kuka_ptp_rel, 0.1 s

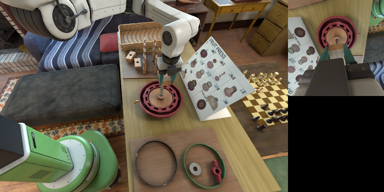R joints -32 79 96 119 -78 -90 28, 643 -169 246, 0 0 -100, -90 43 0, 45. Torso joints 551. Base. Camera 330 -452 705, 32 48 -82, 82 -57 -1

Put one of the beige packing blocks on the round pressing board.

PTP_REL {A1 -0.09, A2 -0.28, A3 0.48, A4 0.26, A5 0.91, A6 0.10, A7 -0.80}
GRIP(36.2)
